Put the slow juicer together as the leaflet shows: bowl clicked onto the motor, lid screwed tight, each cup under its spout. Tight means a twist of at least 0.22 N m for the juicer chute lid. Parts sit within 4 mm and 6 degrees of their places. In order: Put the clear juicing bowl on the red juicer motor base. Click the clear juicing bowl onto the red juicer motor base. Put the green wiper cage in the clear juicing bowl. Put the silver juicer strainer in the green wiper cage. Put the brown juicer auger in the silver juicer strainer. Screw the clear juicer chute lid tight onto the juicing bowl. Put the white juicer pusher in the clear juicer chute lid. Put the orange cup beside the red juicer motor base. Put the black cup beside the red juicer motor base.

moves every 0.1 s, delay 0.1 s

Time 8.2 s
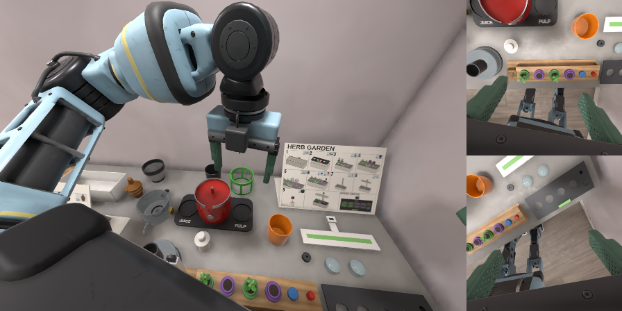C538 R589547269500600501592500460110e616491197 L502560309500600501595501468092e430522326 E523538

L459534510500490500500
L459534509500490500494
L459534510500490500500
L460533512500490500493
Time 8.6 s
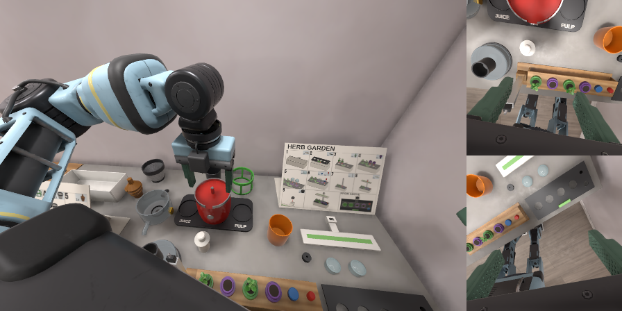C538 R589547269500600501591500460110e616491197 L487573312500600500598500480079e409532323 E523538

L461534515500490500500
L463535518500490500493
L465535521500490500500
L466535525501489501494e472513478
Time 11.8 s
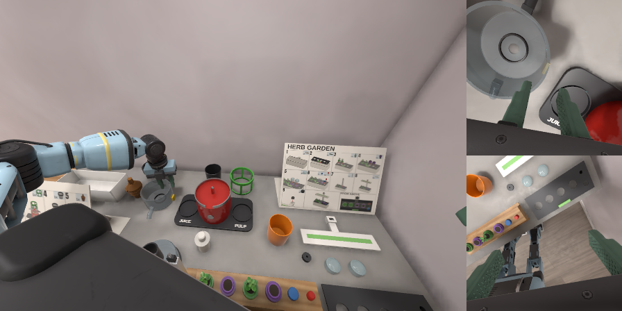C538 R589548269500600500591500460110e616491197 L427636366500600500598500519034e383555308 E523538

L497512514
L498513510
L499515504
L500515501
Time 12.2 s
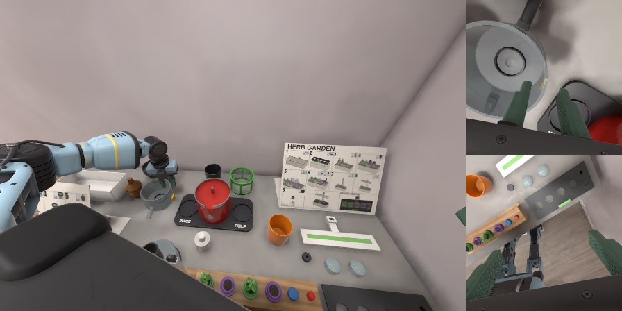C538 R589548269500600500591500460110e616491197 L426641371500600500598500519034e387557311 E523538

L500515500
L500516500
L500515500
L500514500
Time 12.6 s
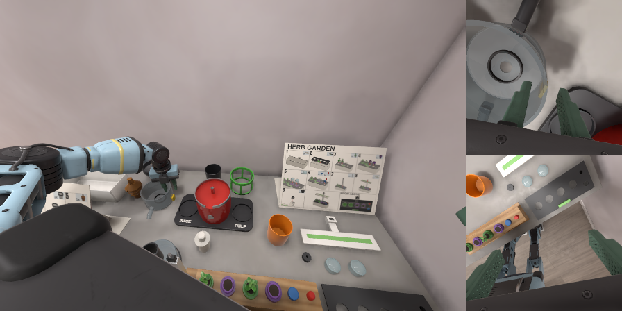C538 R589547269500600500591500460110e616491197 L426648371500600500598500519034e389560312 E523538

L500508500
L500503500
hold
L500500500500500500466
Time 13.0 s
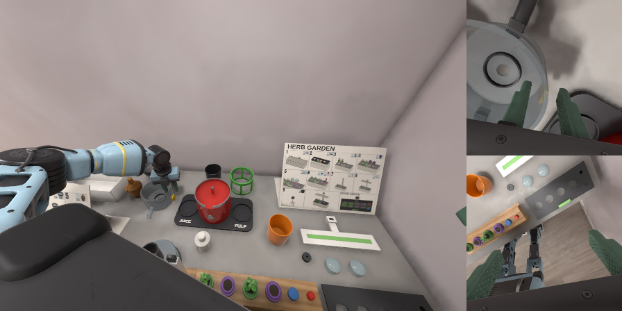C538 R589547269500600500591500460110e616491197 L426651371500600500598500519034e390561313 E523538

hold
hold
hold
hold
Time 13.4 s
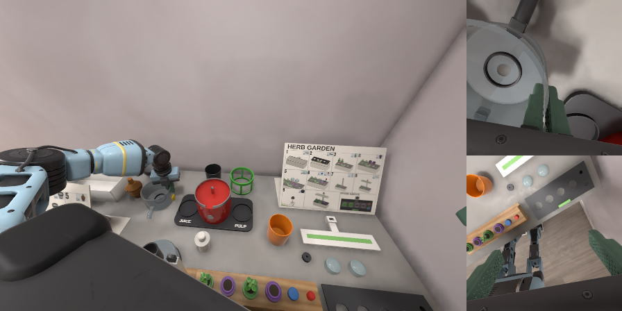C538 R589547269500600501591500460110e616491197 L426651371499600500598501519005e390562313 E523538

hold
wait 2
L502487499
L504475498500501500500
L507471496500506500500
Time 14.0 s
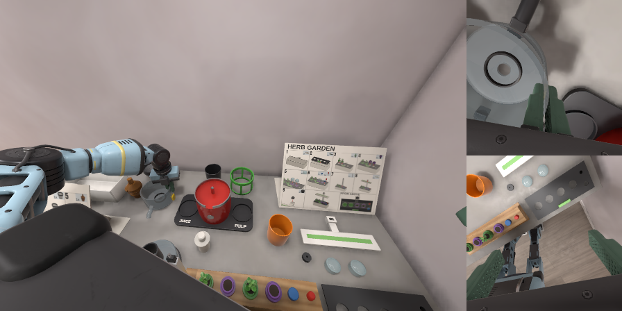C538 R589547269500600500591500460110e616491197 L426647371500600500598500519005e389561312 E523538

L512474492500512500500
L521470487500519500500e496487499
L529464483500524500500
L533461480500527501500
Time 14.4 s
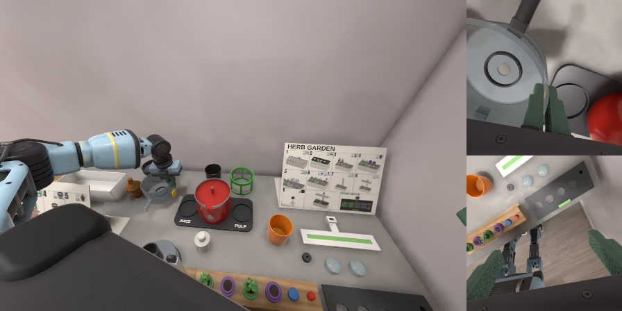C538 R589547269500600500591500460110e616491197 L433635366500600500600500497005e387556311 E523538

L534460479500527501500
L534460480500527500500
L534460480500527500500
L534460480500527500500
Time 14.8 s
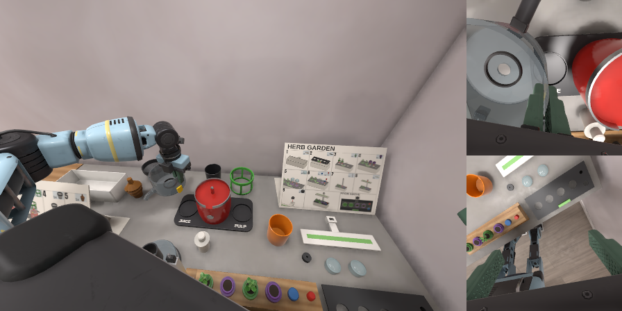C538 R589547269500600500591500460110e616491197 L448618358500600501591500458005e387551311 E523538

L534461480500527500500e513486510
L532465480500529500500e516485511
L531470481500529501500
L532479480500528501500
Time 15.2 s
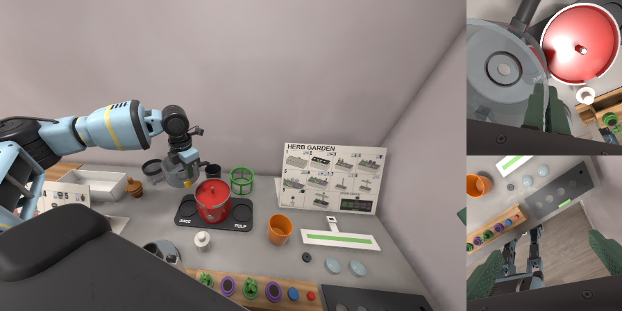C538 R589547269500600501591500460110e616491197 L462602350501600500566500425005e392546315 E523538

L535488479500526500500
L537502478500525500500
L538512477500524500500
L531516481500519500500
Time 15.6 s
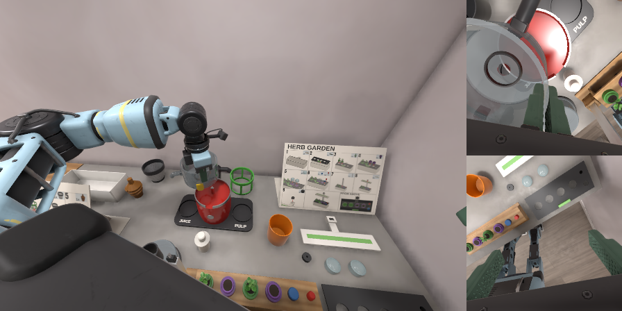C538 R589547269500600500591500460110e616491197 L477600340500600500532500405005e401544321 E523538

L521514488500513499500e516502507
L510508494500507499500
hold
hold
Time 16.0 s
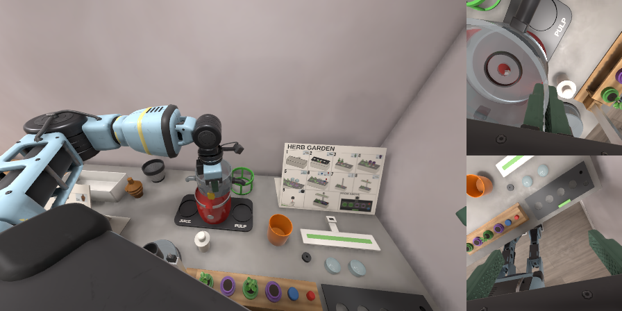C538 R589548269500600501591500460110e616491197 L485605336501600499515499401005e409546325 E523538

hold
L494504499502499500500
L490509498502498501500
L491514498
L497516499501499500500
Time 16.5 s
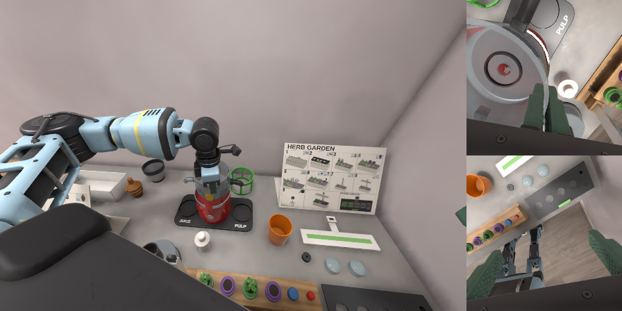C538 R589548269500600500591500460110e616491197 L483606336501600500516500401005e407547324 E523538

L500518500
L500516501
L500512500
L500508500
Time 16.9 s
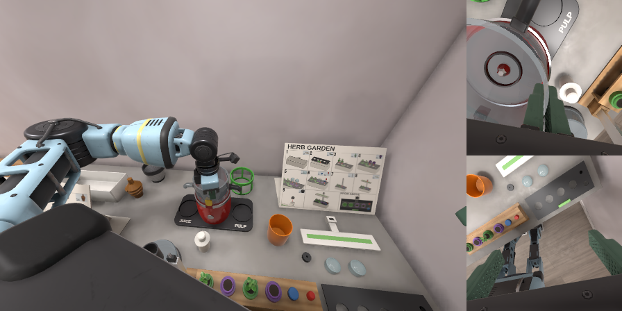C538 R589548269500600500591500460110e616491197 L482614335500600501518501402005e406550324 E523538

L500504500
hold
hold
L500500501500500500522
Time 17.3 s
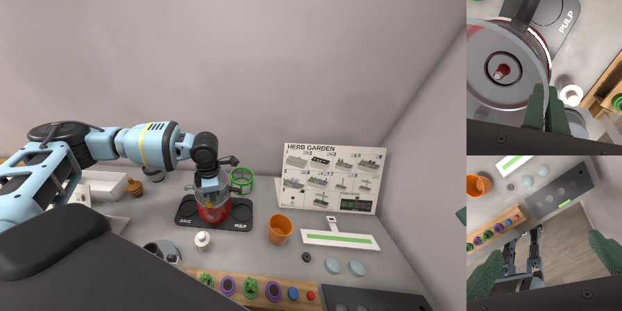C538 R589548269500600501591500460110e616491197 L482616335500600501518501402005e406551324 E523538

hold
hold
hold
L500498499500500500503
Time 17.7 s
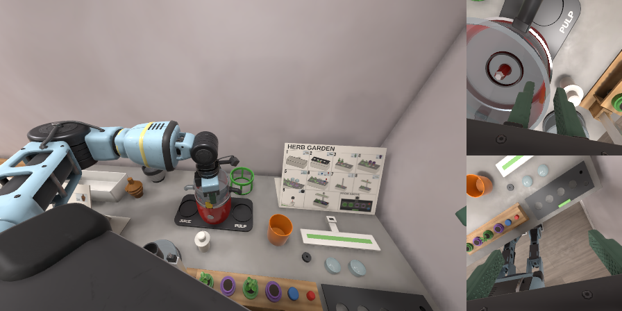C538 R589548269500600500591500460110e616491197 L482616336500600501518501402027e407551324 E523538

L500487499
L499475502500500500511
L498472510
L497477519500501500517
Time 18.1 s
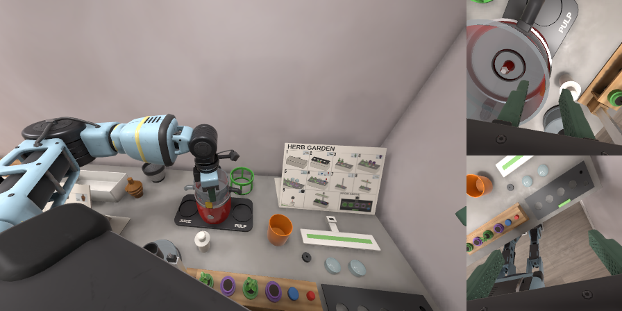C538 R589548269500600500591500460110e616491197 L482609336501600501517501402041e406549324 E523538

L495488528e503492501
L495499534499500501507
L496515527
L498527516
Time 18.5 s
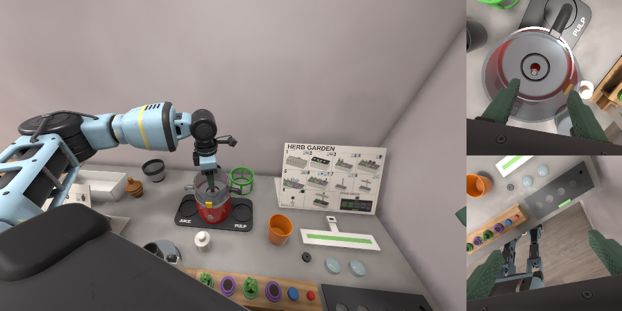C538 R589548269500600500591500460110e616491197 L480606348500600500517500401062e407546324 E523538

L499534507
L500534502
L500530500
L500525500
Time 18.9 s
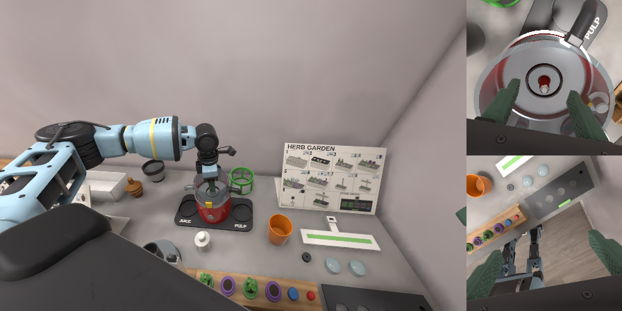C538 R589548269500600500591500460110e616491197 L479620351500600500517500401062e409552325 E523538

L500519500
L500513500e501502501
L500510500
L500511499
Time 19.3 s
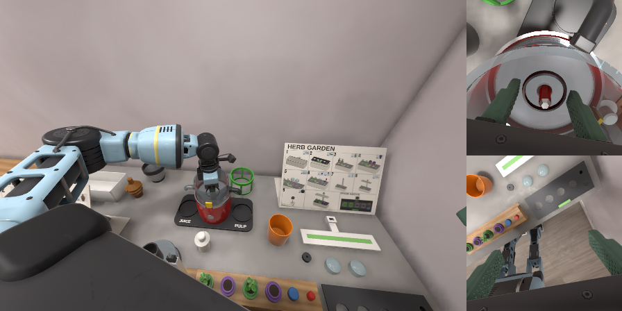C538 R589547269500600501591500460110e616491197 L479626351500600500517500401062e409555325 E523538

L500512499
hold
L500511500
hold
hold
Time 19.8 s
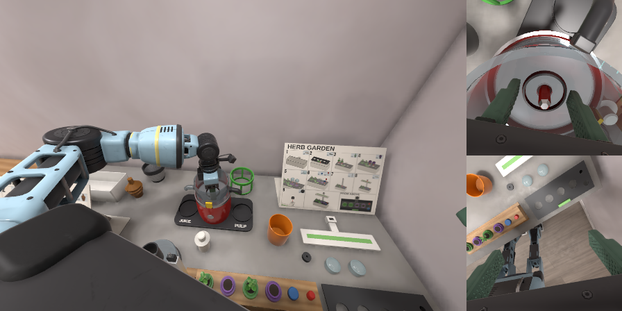C538 R589547269500600500591500460110e616491197 L479626351499600500517500401062e410555325 E523538

L500498500
L500484500
L500469501
L500461500
L501462499
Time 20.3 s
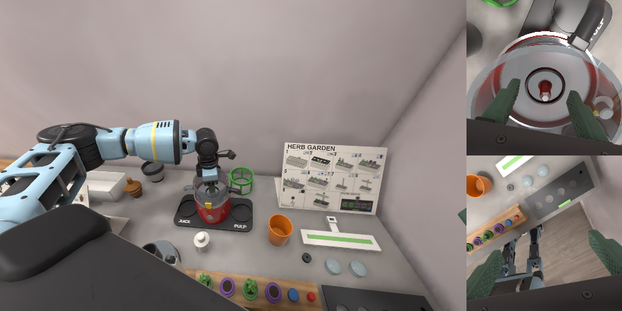C538 R589547269500600500591500460110e616491196 L479620350500600500517500401062e408552324 E523538

L504465503500501500496e503483501
L513473514500504500500e515486505
L524480525500508500493e529490510
L533487532500510500500
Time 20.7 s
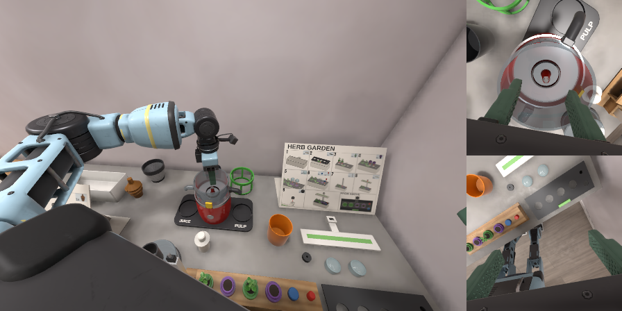C538 R589547269500600501591500460110e616491197 L482605353500600500515500401058e411546326 E523538

L537492536500512500492
L538500537500514500500
L535512535500515500493
L527529528501516500500
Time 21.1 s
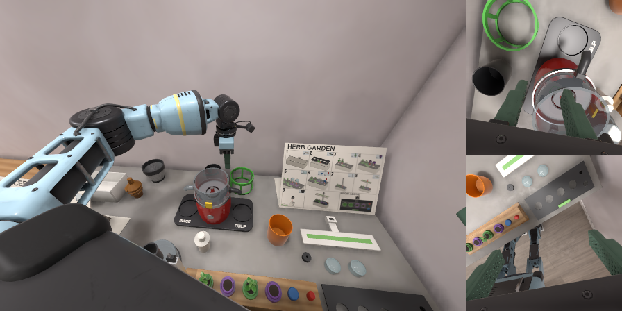C538 R589547269501600500591500460110e616491197 L495601366500600500500500400045e430546330 E523538

L518544519501516500494e530520500
L509553509501514499500e518523499
L503554503501512499497
L500548501501510500500
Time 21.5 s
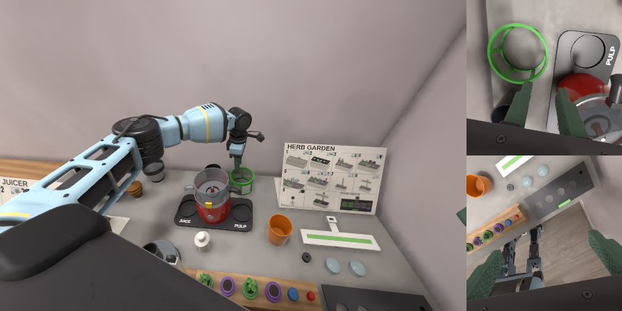C538 R589547269500600500591500460110e616491197 L505618376500600499475499403032e445553331 E523538

L500540500501509500500
L500522500
hold
hold
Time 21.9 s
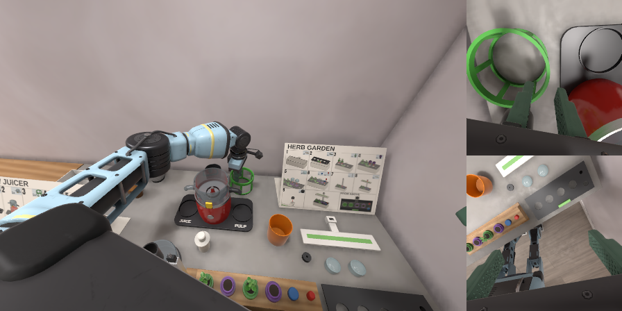C538 R589548269500600500591500460110e616491197 L505633377500600500463500407029e447562330 E523538

hold
L499509498
L499518497
L499522497
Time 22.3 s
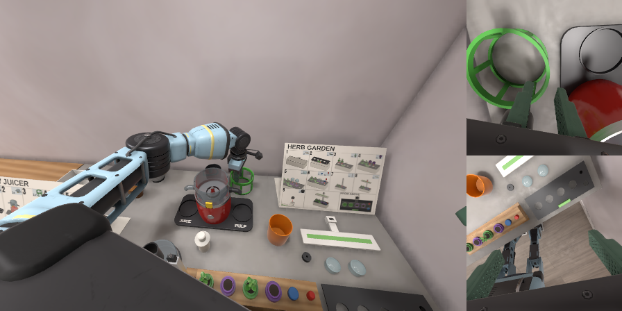C538 R589548269500600501591500460110e616491197 L505635377500600500463500407029e447563330 E523538

L500518499
L500511499
hold
hold
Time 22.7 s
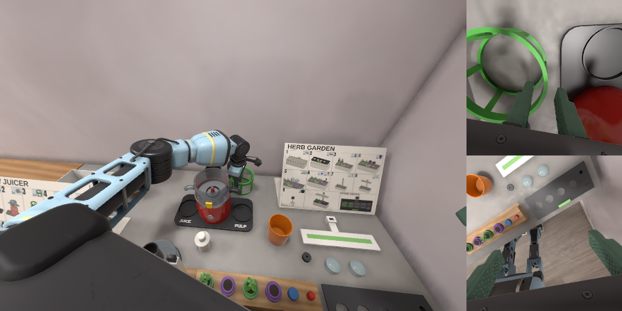C538 R589548269500600500591500460110e616491197 L505642376500600500463500407029e448567329 E523538

L500500500500500500472
hold
hold
hold
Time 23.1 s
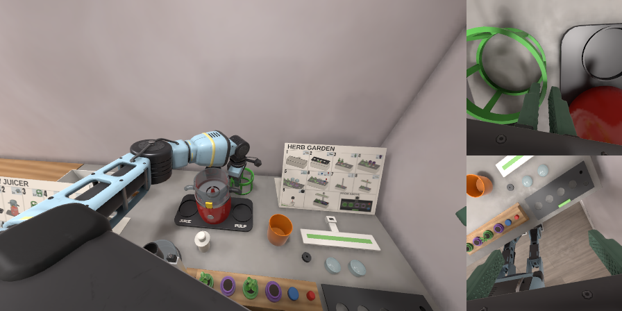C538 R589548269500600501591500460110e616491197 L505643376500600500463500407006e448567329 E523538

hold
hold
L500488500
L500475500e494484504
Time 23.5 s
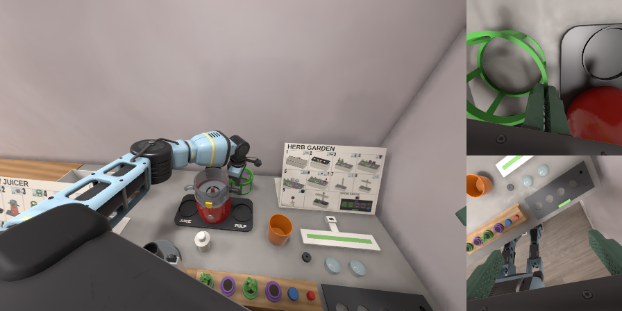C538 R589548269500600500591500460110e616491197 L505642376500600500463500407004e448567329 E523538

L499467499500497500500e492480504
L498467498499492500500e491482503
L498459497499488500500e489479503
L498453496500486500500e488476503
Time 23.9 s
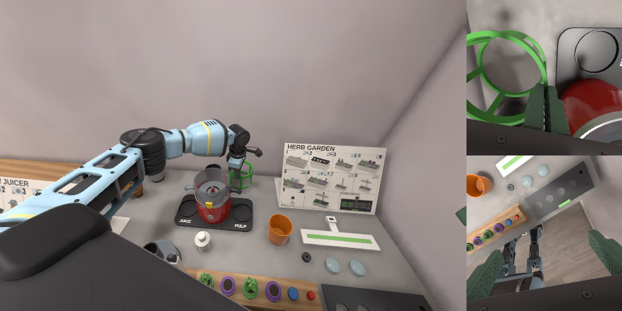C538 R589548269500600500591500460110e616491197 L505628375500600500471500404004e444560330 E523538

L497448495500485500500e488475502
L497449494499485500500e490475500
L497450495499485500500
L497449495500484500500
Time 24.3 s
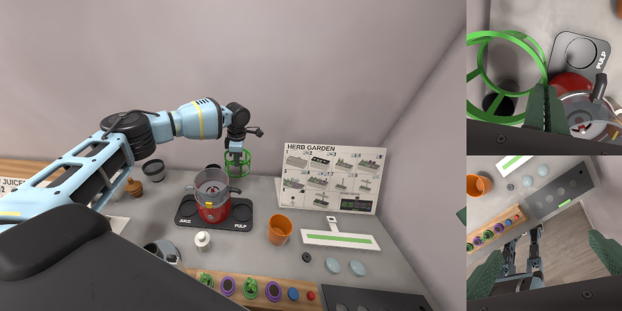C538 R589547269500600501591500460110e616491197 L503607373501600500493500400004e439549331 E523538

L496450493500483500500
L494452488500482500500
L490461479499482500500e482479496
L484471470499483500500
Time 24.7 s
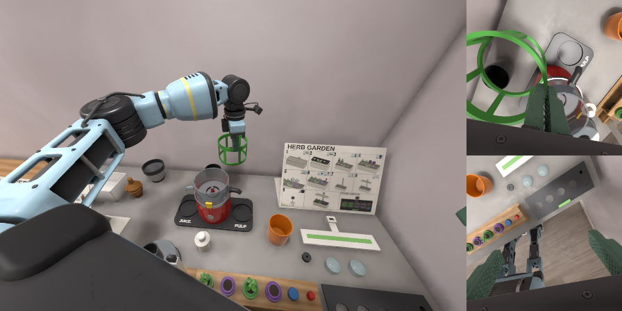C538 R589548269500600500591500460110e616491197 L501586369501600501519501402004e436540330 E523538

L480483462500484500500
L478493457500484500500
L477503456499484500500
L479509459499485500500e468501491
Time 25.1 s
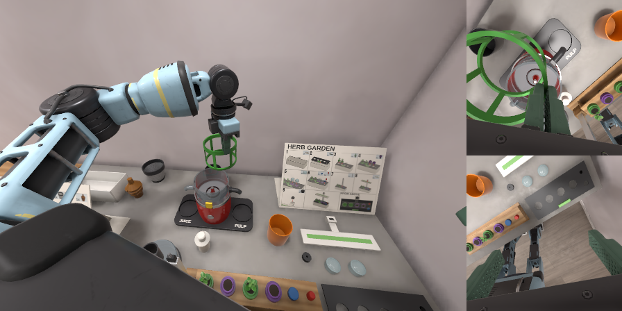C538 R589548269500600500591500460110e616491197 L493580352501600501542501409004e422535328 E523538

L483514467499488500500
L488516477499491500500
L494513488499495500500
hold
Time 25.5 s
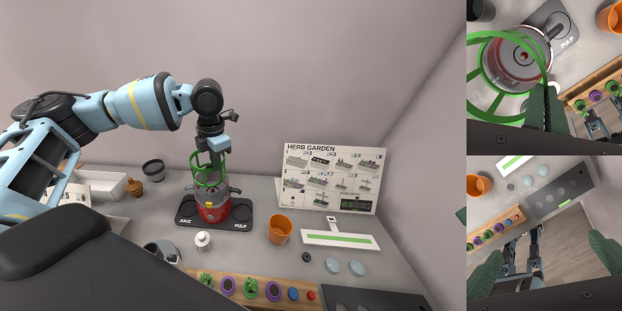C538 R589548269500600500591500460110e616491197 L486585340501600501557500418004e411537325 E523538

hold
hold
L503504500500499500500
L505508500
L505511500
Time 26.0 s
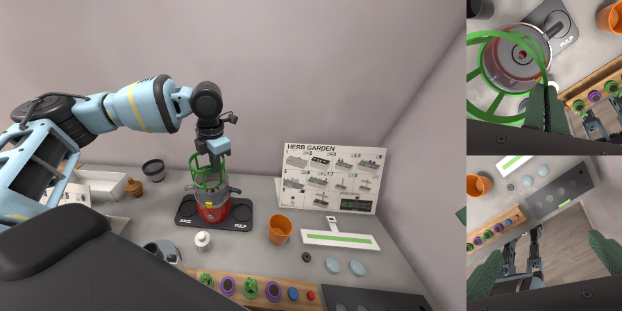C538 R589548269500600500591500460110e616491197 L486586339501600501557500418004e411538325 E523538

L502511500
L501514500
L500518500
L500524500
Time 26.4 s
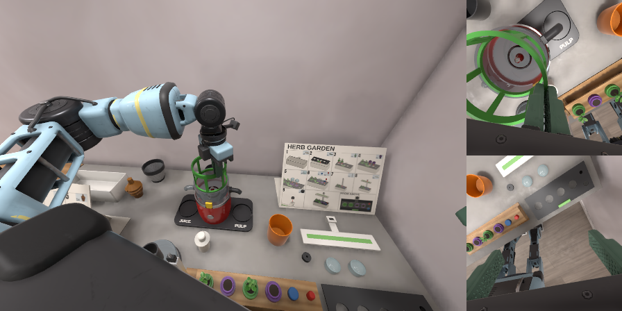C538 R589548269500600500591500460110e616491197 L488591339501600501558500418004e412540325 E523538

L500527500
L500527501e501509501
L500525500e501507501
L500517500
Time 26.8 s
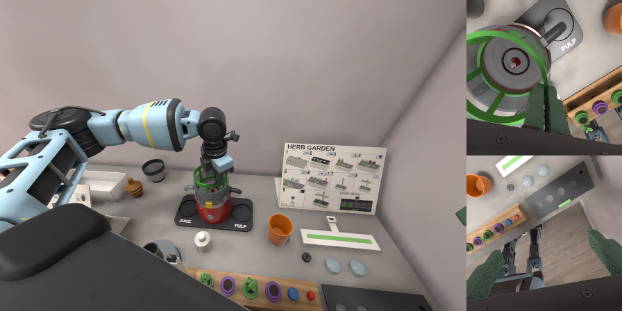C538 R589548269500600500591500460110e616491197 L488602339501600500558500418004e412544326 E523538

L500510500
L500504500
L500502500
hold
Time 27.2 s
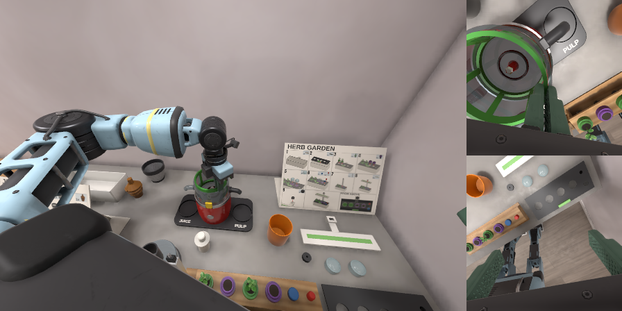C538 R589547269500600501591500460110e616491197 L488607339501600501558500418004e412546326 E523538

hold
L500500500
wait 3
L500500500500500500519
hold
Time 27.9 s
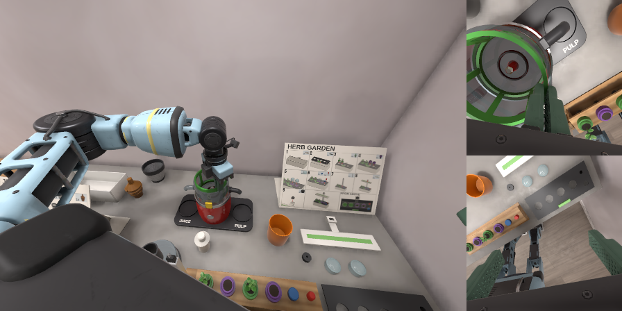C538 R589547269500600500591500460110e616491197 L488607339501600501558500418004e412546326 E523538

hold
hold
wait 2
L497489502
L492478504
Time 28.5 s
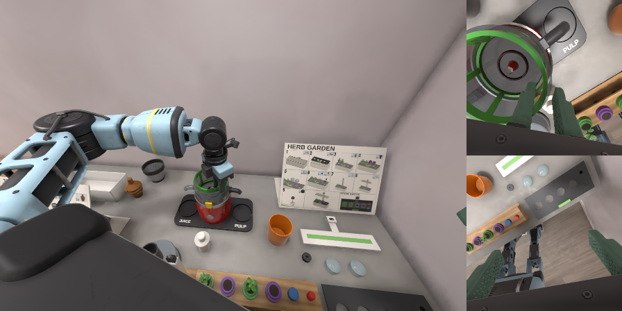C538 R589547269500600500591500460110e616491197 L488607339501600501558500418023e412546326 E523538

L481477512
L469483519500499500500
L460488525
L456492527500499501500e473497486
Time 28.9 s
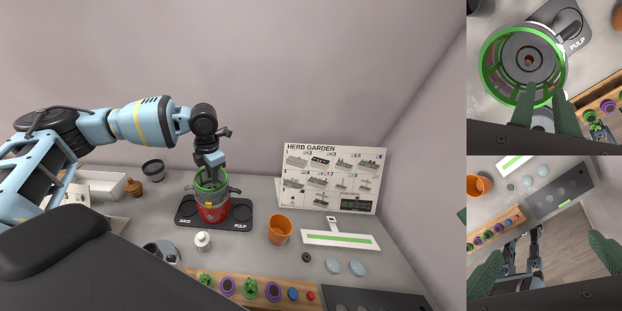C538 R589547269500600501591500460110e616491197 L480599344501600501558500419023e406543323 E523538

L456499528500499501500e475499486
L456506528500499500503e479503487
L458514528500499500500
L458519527
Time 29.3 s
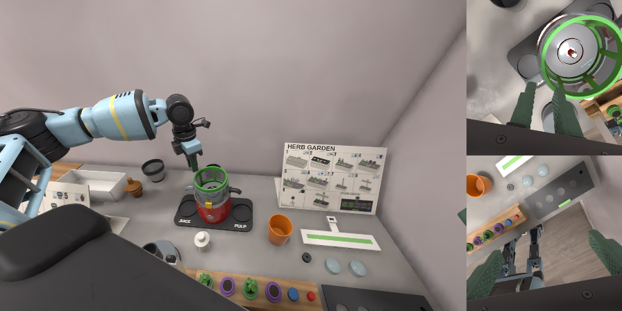C538 R589547269500600500591500460110e616491197 L462598356501600500559500419026e395543317 E523538

L459523526500499501500
L459522526
L460522526501498500500
L460523526
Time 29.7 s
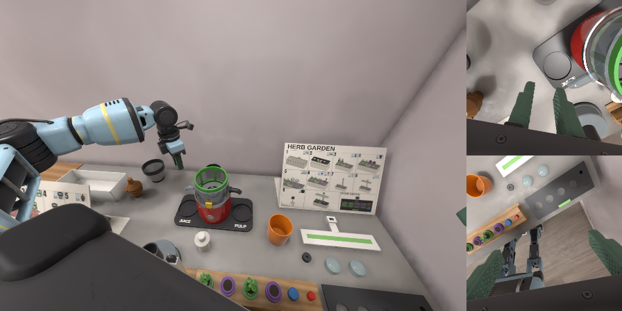C538 R589547269500600500591500460110e616491197 L444607367501600500560499420026e389548313 E523538

L459523526e498504499
L460523526500499501500
L460522526
L461523525500499500503
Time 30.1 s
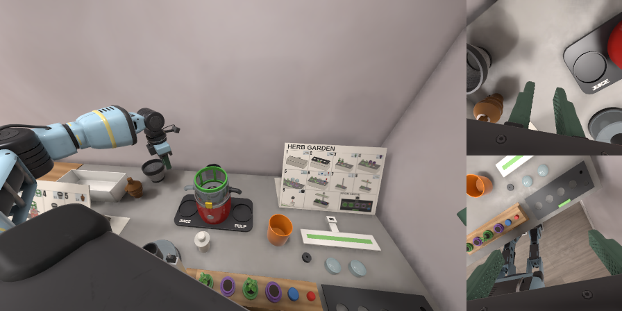C538 R589547269500600500591500460110e616491197 L426616378500600500562500421026e388550313 E523538

L461523526
L461523526501499500500
L464522524
L469519520501499501500
